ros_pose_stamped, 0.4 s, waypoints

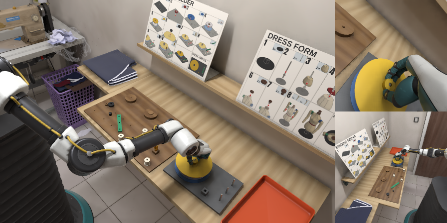R 437 -633 75, 2 -2 -100, 99 -10 3, 20, tips 15 28 124, 24 63 125, 5 64 124, -10 43 56, -22 42 51. Base. Camera -214 -892 919, 64 40 -66, 58 -81 8
pose: {position: {x: 0.4374, y: -0.6331, z: 0.0746}, orientation: {x: 0.743, y: 0.670, z: 0.003, w: 0.015}}
gripper: {position: 0.0204}
thumb: {thumb_x: 0.0150, thumb_y: 0.0279, thumb_z: 0.1237}
index: {index_x: 0.0238, index_y: 0.0625, index_z: 0.1251}
middle: {middle_x: 0.0055, middle_y: 0.0639, middle_z: 0.1242}
ring: {ring_x: -0.0105, ring_y: 0.0431, ring_z: 0.0557}
little: {little_x: -0.0220, little_y: 0.0416, little_z: 0.0509}
base: {forward: 0.0000, left: 0.0000, turn_left: 0.000}

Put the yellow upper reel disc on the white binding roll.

pose: {position: {x: 0.4372, y: -0.6338, z: 0.0615}, orientation: {x: 0.743, y: 0.669, z: 0.002, w: 0.012}}
gripper: {position: 0.0255}
thumb: {thumb_x: 0.0147, thumb_y: 0.0249, thumb_z: 0.1238}
index: {index_x: 0.0236, index_y: 0.0666, index_z: 0.1254}
middle: {middle_x: 0.0055, middle_y: 0.0681, middle_z: 0.1248}
ring: {ring_x: -0.0107, ring_y: 0.0434, ring_z: 0.0555}
little: {little_x: -0.0215, little_y: 0.0416, little_z: 0.0508}
base: {forward: 0.0000, left: 0.0001, turn_left: 0.000}
